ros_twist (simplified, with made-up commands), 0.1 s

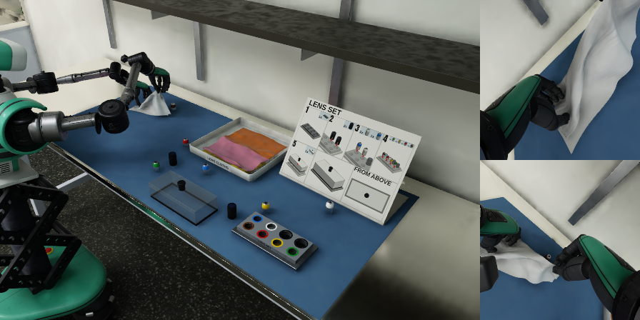R 668 -166 138, 10 6 -99, 98 18 11, 0, tips 16 39 125, 20 52 126, 4 51 126, -13 47 122, -28 49 109. L 677 -19 17, 4 -2 -100, -99 16 -4, 31, tips 15 -23 124, 21 -69 125, 4 -70 125, -13 -68 122, -28 -69 109. Base. Camera -373 -1602 906, 62 56 -55, 67 -74 0

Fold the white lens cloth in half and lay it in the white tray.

right_twist: {linear: {x: 0.000, y: 0.000, z: 0.000}, angular: {x: 0.00, y: 0.00, z: 0.00}}
right_gripper: {position: 0.000}
right_thumb: {thumb_x: 0.000, thumb_y: 0.000, thumb_z: 0.000}
right_index: {index_x: 0.000, index_y: 0.000, index_z: 0.000}
right_middle: {middle_x: 0.000, middle_y: 0.000, middle_z: 0.000}
right_ring: {ring_x: 0.000, ring_y: 0.000, ring_z: 0.000}
right_little: {little_x: 0.000, little_y: 0.000, little_z: 0.000}
left_twist: {linear: {x: 0.008, y: -0.001, z: 0.000}, angular: {x: 0.00, y: 0.00, z: 0.00}}
left_gripper: {position: 0.030}
left_thumb: {thumb_x: -0.001, thumb_y: -0.029, thumb_z: 0.000}
left_index: {index_x: -0.003, index_y: 0.017, index_z: 0.000}
left_middle: {middle_x: 0.000, middle_y: 0.000, middle_z: 0.000}
left_ring: {ring_x: 0.000, ring_y: 0.046, ring_z: 0.000}
left_little: {little_x: 0.000, little_y: 0.055, little_z: 0.000}
cmd_vel: {linear: {x: 0.000, y: 0.000}, angular: {z: 0.00}}
